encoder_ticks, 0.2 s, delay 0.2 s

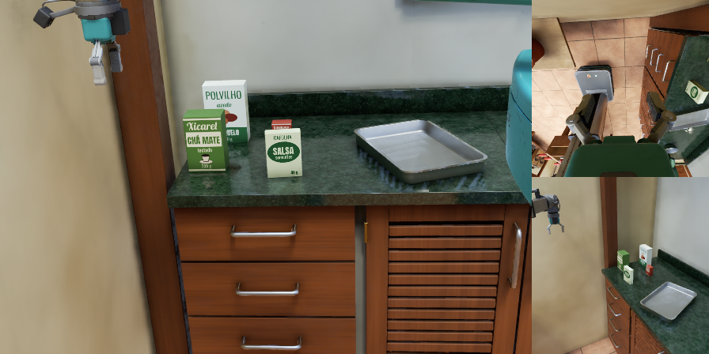R joints 33 127 129 0 -90 -33, 668 -400 1244, 0 0 -100, 0 -100 0, 70. Torso joints 939. Camera 305 578 1491, 11 -91 -39, -99 -10 -6
2422,127,129,2048,1024,1674,70,939

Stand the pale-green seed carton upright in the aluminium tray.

2422,127,129,2048,1024,1674,70,927
